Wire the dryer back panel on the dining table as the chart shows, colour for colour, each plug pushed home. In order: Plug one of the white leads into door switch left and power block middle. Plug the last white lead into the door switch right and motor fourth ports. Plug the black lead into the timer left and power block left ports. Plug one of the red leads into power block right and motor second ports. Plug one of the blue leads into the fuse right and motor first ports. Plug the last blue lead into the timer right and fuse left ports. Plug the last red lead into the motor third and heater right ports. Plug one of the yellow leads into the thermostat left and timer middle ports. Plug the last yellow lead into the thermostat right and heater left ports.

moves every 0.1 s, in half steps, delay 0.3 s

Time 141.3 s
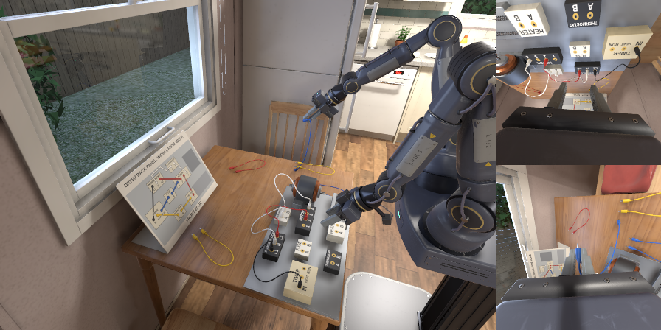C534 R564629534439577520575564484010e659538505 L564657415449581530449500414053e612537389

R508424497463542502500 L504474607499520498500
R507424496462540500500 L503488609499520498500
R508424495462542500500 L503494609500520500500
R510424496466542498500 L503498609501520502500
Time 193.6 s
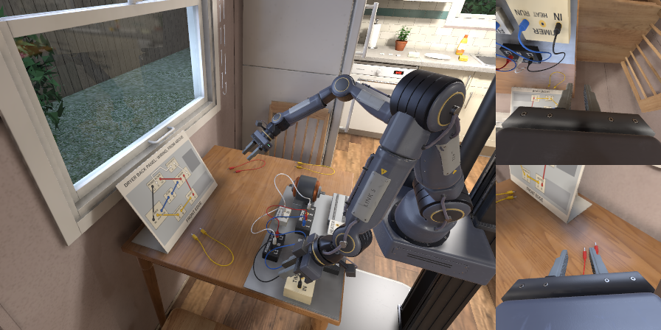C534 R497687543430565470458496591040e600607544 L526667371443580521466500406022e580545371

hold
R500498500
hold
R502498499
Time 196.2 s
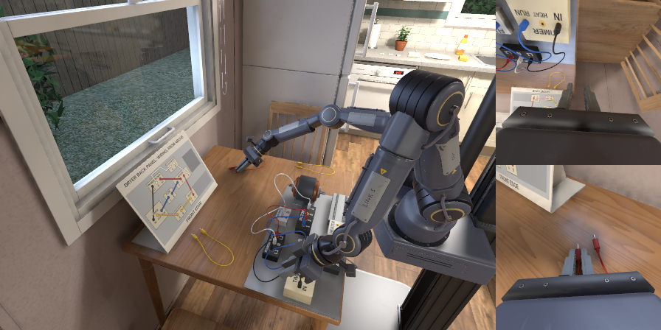C534 R489706542429564471461499592010e593628535 L526667371443580521466500406022e580545371

R503430498503496501500
R506416498514490503500
R508408497527480504500
R509406499535472506500
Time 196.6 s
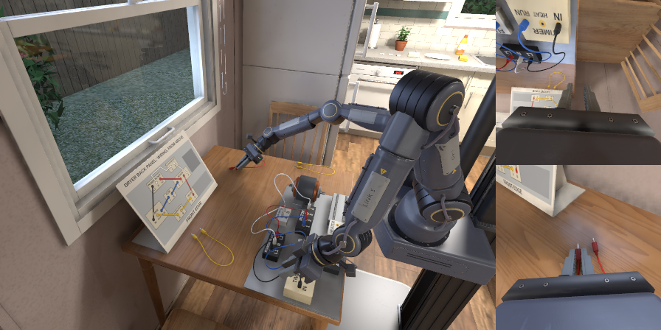C534 R489700543429564471461499592010e594621537 L526667371443580521466500406022e580545371

R507410500539468506500 L501498502
R507412500542466506500 L502498511500502500500
R507412500544464505500 L501496523500504500538
R510414501541466505500 L500492552500506500500
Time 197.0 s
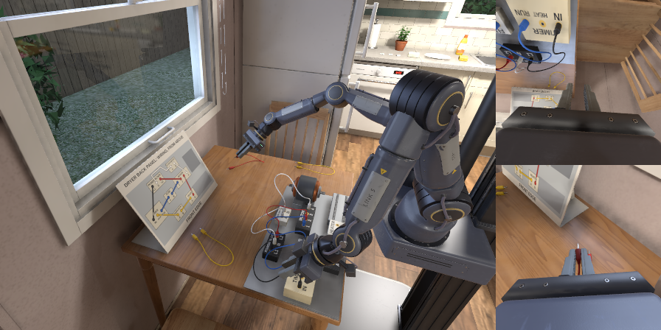C534 R490681542431567473449482584010e596603539 L526667371443580521466500406022e580545371

R509414499540466503500 L499490581500510500500
R512412500540464503500 L498488601499514498500
R513414499540462503500 L497486606499514498500
R513410499540462503500 L498486613500514500500
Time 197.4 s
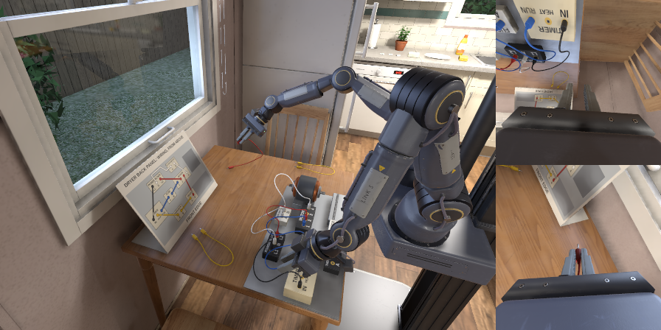C534 R492660542435572479430453554010e599583534 L526666379444580523462500408024e581544375

R513412499540462503500 L499486610500516500500
R517414496539462501500 L497488606499516498500
R519414493538462500500 L497488606499514498500
R522412493538460500500 L497486611500514500500e502500558
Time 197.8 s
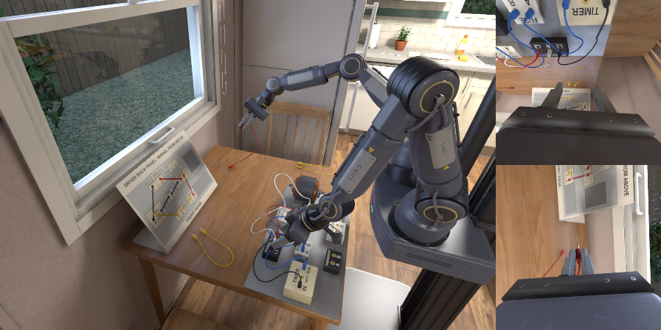C534 R494643542438576483422441520010e602574531 L525664400447580527454500411060e582542382

R525416494538460500500 L498486608500514500500e501504554
R526416493537460498500 L498486608500516500500e496506543
R529418489534460497500 L497486606500516500500e492508536
R533416488536458496500 L497486611502514499500
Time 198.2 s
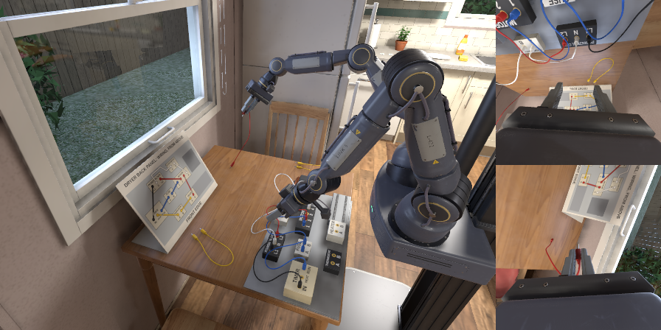C534 R498624541441580488423440478010e607564527 L523661424452581532444500417060e582542393

R536420489536458496500 L499486607502514499500
R536420486533458496500 L498486608501516502500
R539420487533458496500 L497486606501516502500
R541422486533458493500 L498486608503514501500
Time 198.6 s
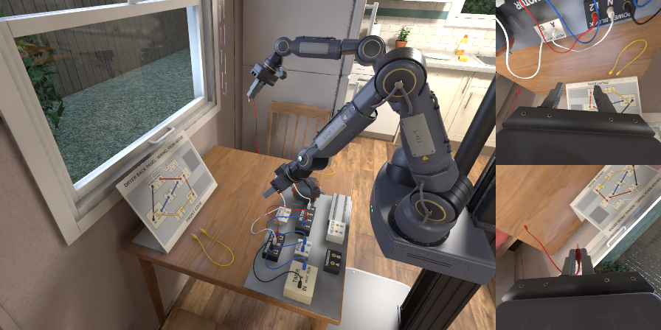C534 R504606540446584493435453440010e612557523 L522658448456582538435500424060e581543402

R542424485532458494500 L496486605503514501500
R541424483531456492500 L497486606501516502500
R541426486531458492500 L497486606501514502500
R532442487525468494500 L498486608503514501500
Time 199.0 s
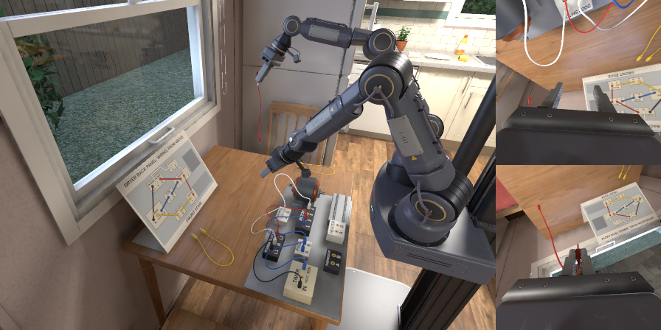C534 R512589537450587498458474413010e617551520 L521656473461581543427500432060e577548409

R521460492514478496500 L498486605503514501500
R511480495508488497500 L497486604502514503500e467552538
L497486599502514503500e471556540
L497488578503512501500e480548536
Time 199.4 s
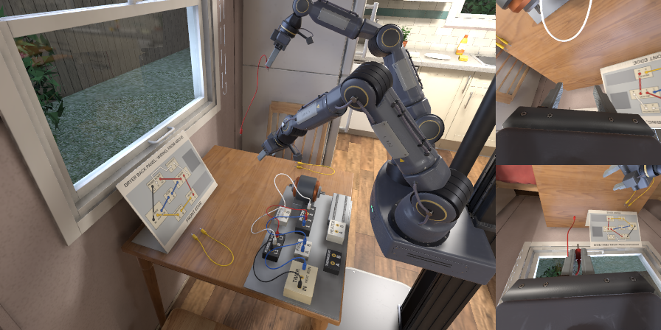C534 R521574535454589503486496401010e620547517 L520653497465581548419500441060e570556416

L501490554503508501500e489534528
L502494525501504502500e494518516
hold
L501498497
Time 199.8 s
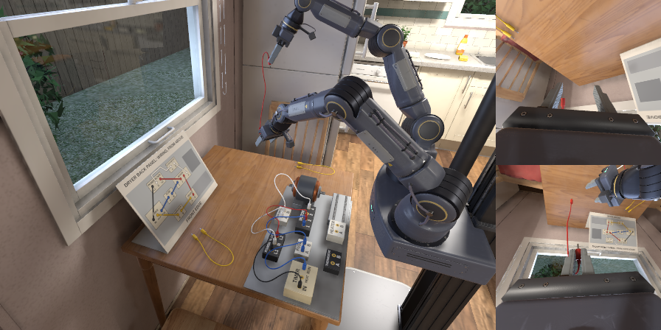C534 R522571534455589504491500400010e620547516 L519651518470580552414500449060e565566424

hold
hold
hold
R502498496
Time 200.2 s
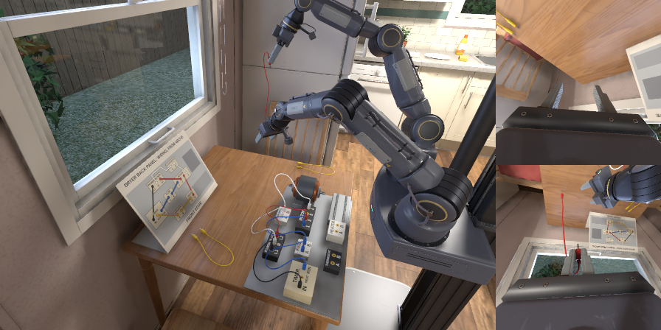C534 R522571534455589504491500400010e620547516 L519650522470580552413500451060e564568426

R501498494 L501500494
hold
L501498497
hold
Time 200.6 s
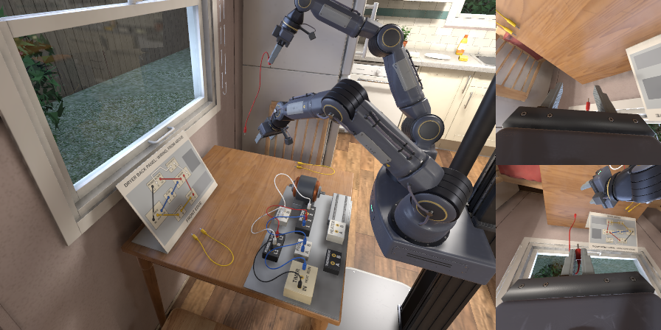C534 R522571534455589504491500400010e620547516 L519650522470580552413500451060e564568426

hold
hold
hold
hold
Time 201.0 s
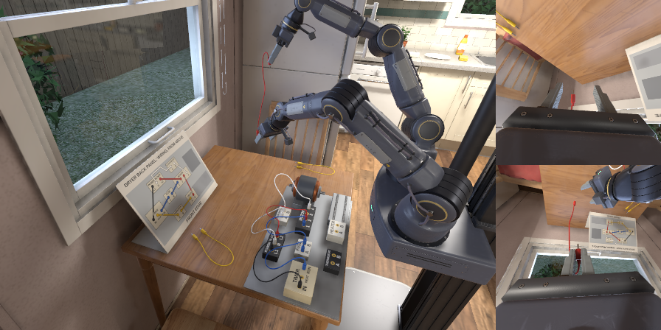C534 R522571534455589504491500400010e620547516 L519650522470580552413500451060e564568426

hold
hold
hold
hold
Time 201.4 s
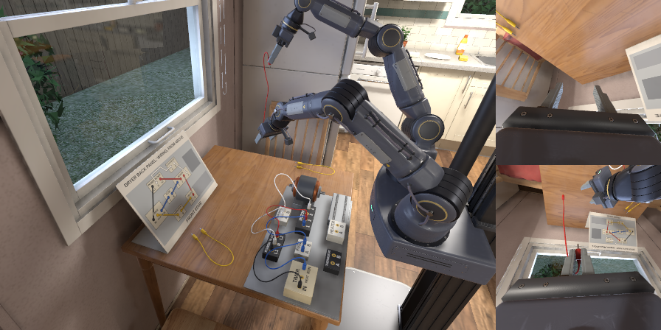C534 R522571534455589504491500400010e620547516 L519650522470580552413500451060e564568426

hold
hold
hold
hold
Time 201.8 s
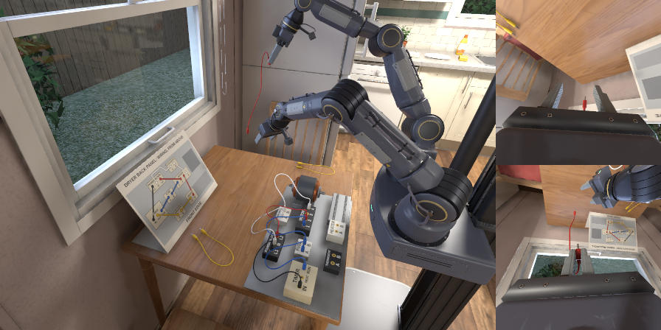C534 R522571534455589504491500400010e620547516 L519650522470580552413500451060e564568426

hold
hold
hold
hold
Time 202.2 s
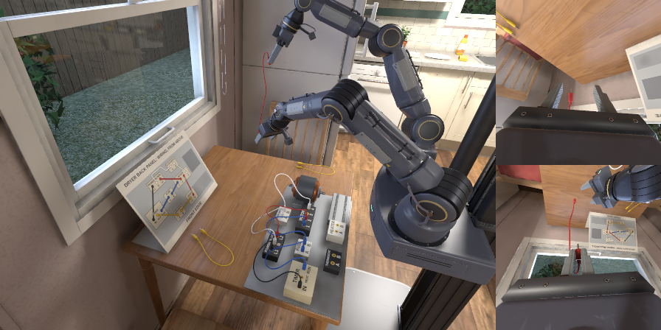C534 R522571534455589504491500400010e620547516 L519650522470580552413500451060e564568426

hold
hold
hold
hold
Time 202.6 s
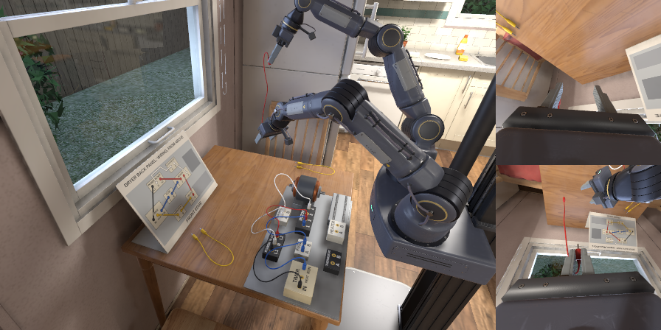C534 R522571534455589504491500400010e620547516 L519650522470580552413500451060e564568426

hold
hold
hold
hold
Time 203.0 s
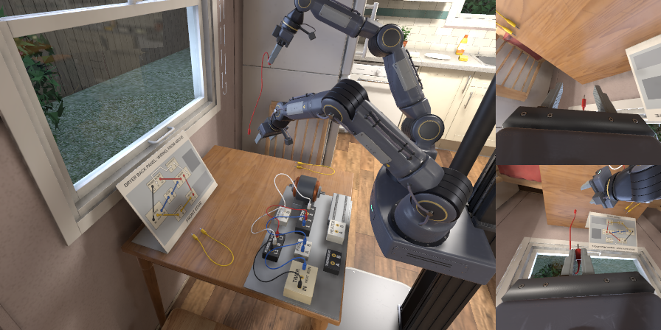C534 R522571534455589504491500400010e620547516 L519650522470580552413500451060e564568426

hold
hold
hold
hold
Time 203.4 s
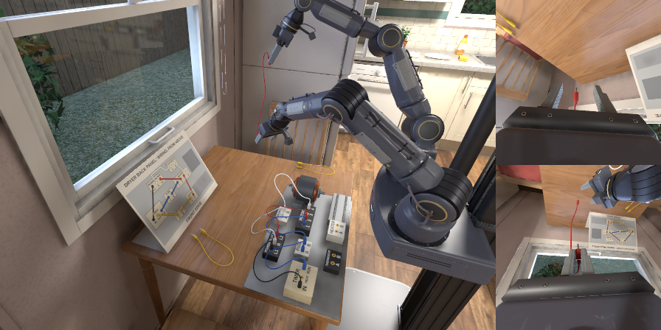C534 R522571534455589504491500400010e620547516 L519650522470580552413500451060e564568426

hold
hold
hold
hold
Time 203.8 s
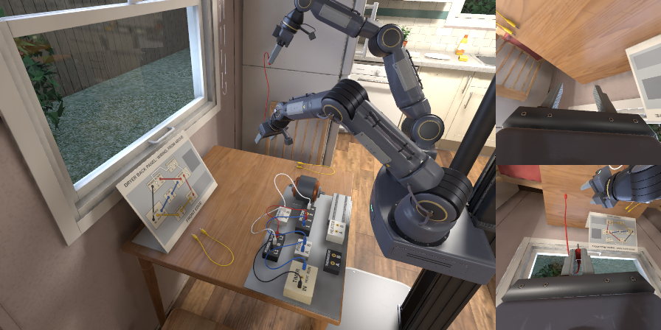C534 R522571534455589504491500400010e620547516 L519650522470580552413500451060e564568426

hold
hold
hold
hold
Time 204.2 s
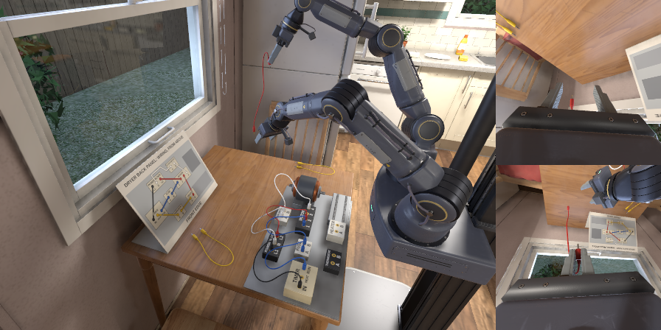C534 R522571534455589504491500400010e620547516 L519650522470580552413500451060e564568426

hold
hold
hold
hold
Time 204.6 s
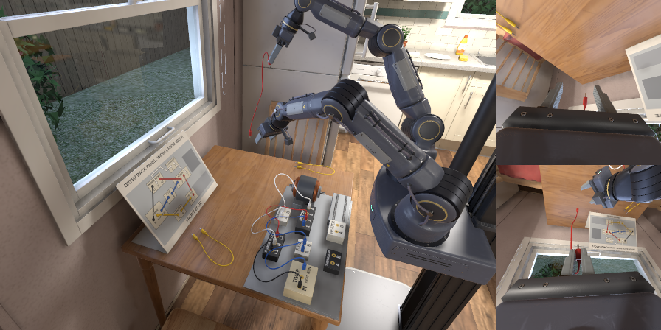C534 R522571534455589504491500400010e620547516 L519650522470580552413500451060e564568426

hold
hold
hold
hold
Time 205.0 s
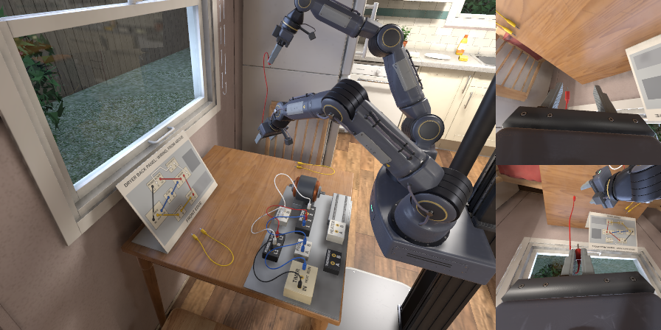C534 R522571534455589504491500400010e620547516 L519650522470580552413500451060e564568426

hold
hold
hold
hold
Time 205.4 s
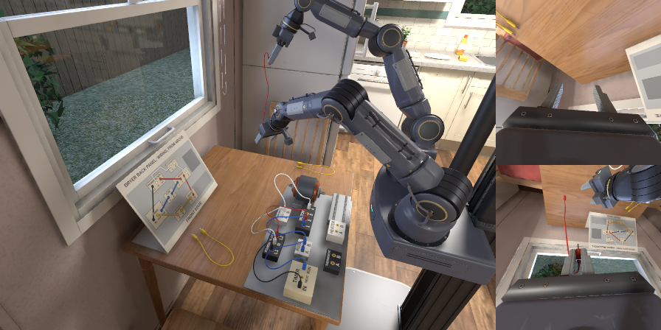C534 R522571534455589504491500400010e620547516 L519650522470580552413500451060e564568426

hold
hold
hold
hold
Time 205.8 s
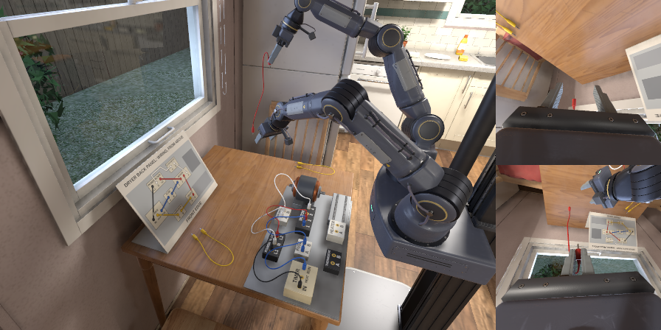C534 R522571534455589504491500400010e620547516 L519650522470580552413500451060e564568426

hold
hold
hold
hold
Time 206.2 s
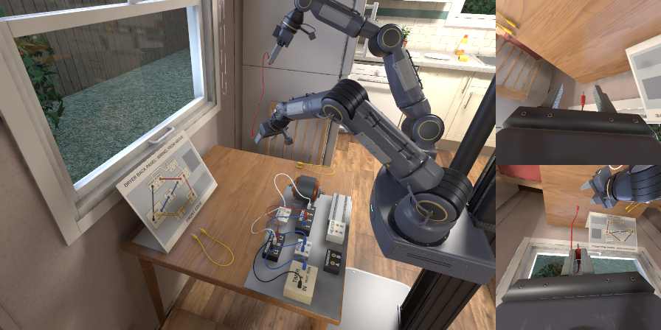C534 R522571534455589504491500400010e620547516 L519650522470580552413500451060e564568426

hold
hold
hold
hold
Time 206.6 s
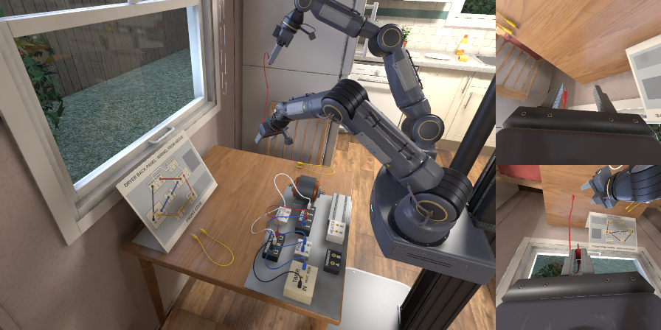C534 R522571534455589504491500400010e620547516 L519650522470580552413500451060e564568426

hold
hold
hold
hold
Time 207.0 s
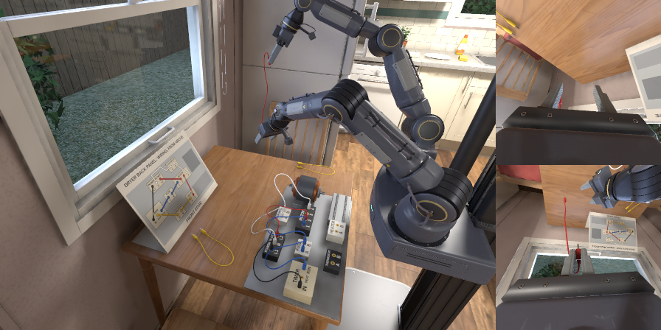C534 R522571534455589504491500400010e620547516 L519650522470580552413500451060e564568426

hold
hold
hold
hold
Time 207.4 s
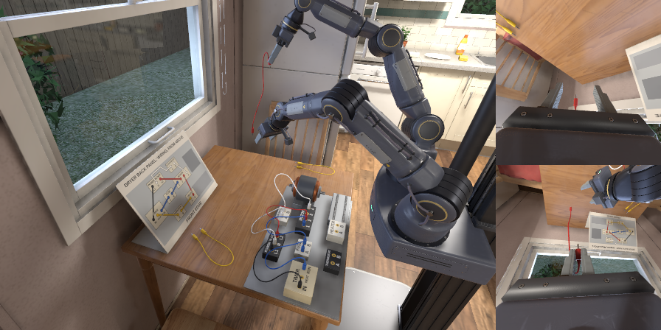C534 R522571534455589504491500400010e620547516 L519650522470580552413500451060e564568426

hold
hold
hold
hold
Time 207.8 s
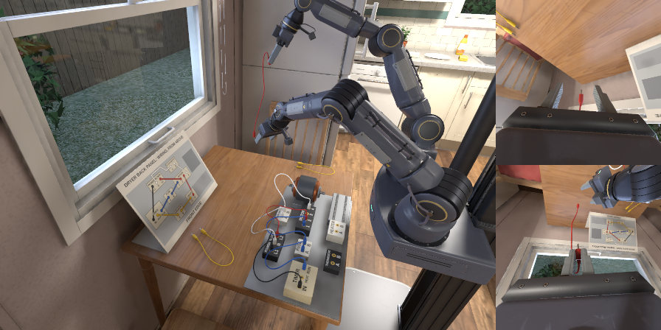C534 R522571534455589504491500400010e620547516 L519650522470580552413500451060e564568426

hold
hold
hold
hold
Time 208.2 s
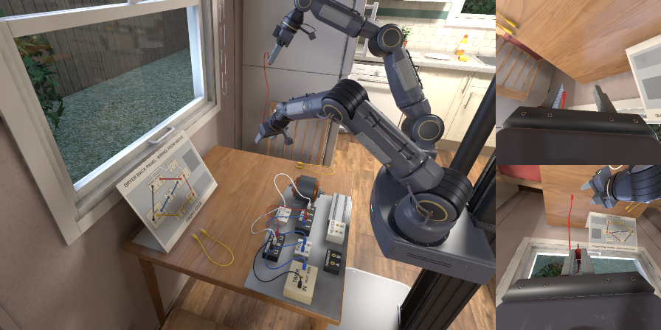C534 R522571534455589504491500400010e620547516 L519650522470580552413500451060e564568426

hold
hold
hold
hold
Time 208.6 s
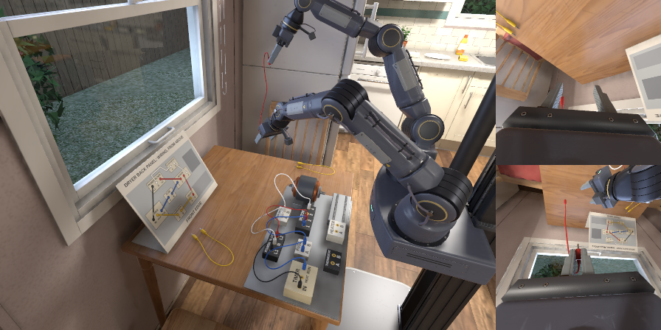C534 R522571534455589504491500400010e620547516 L519650522470580552413500451060e564568426

hold
hold
hold
hold
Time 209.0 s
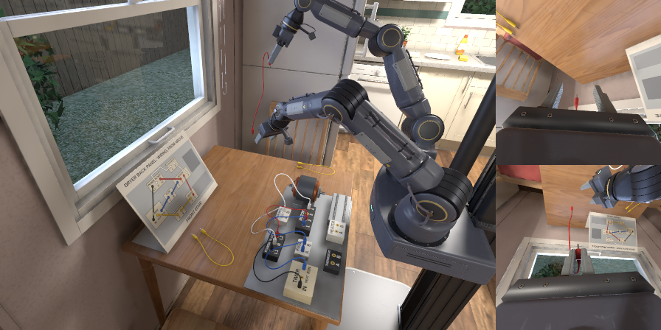C534 R522571534455589504491500400010e620547516 L519650522470580552413500451060e564568426

hold
hold
hold
hold
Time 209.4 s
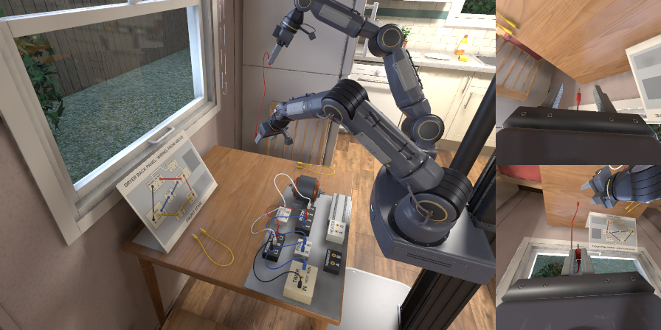C534 R522571534455589504491500400010e620547516 L519650522470580552413500451060e564568426

hold
hold
hold
hold
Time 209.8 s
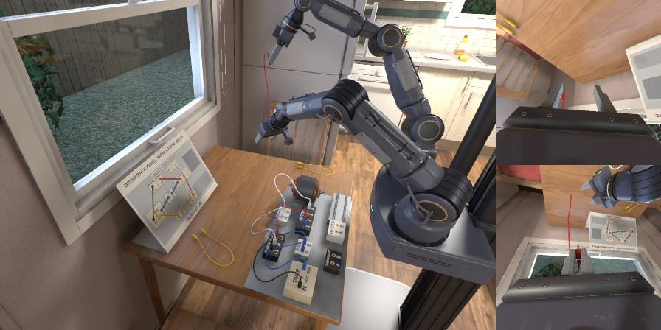C534 R522571534455589504491500400010e620547516 L519650522470580552413500451060e564568426

hold
hold
hold
hold
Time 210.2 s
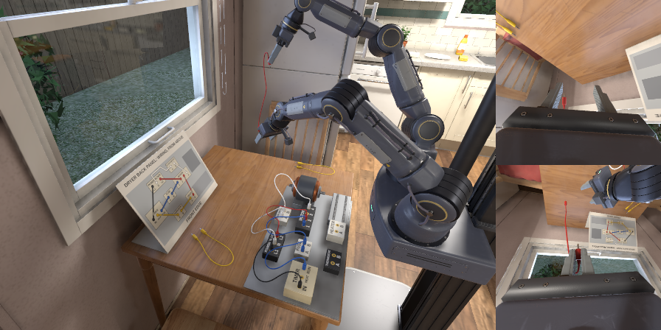C534 R522571534455589504491500400010e620547516 L519650522470580552413500451060e564568426

hold
hold
hold
hold
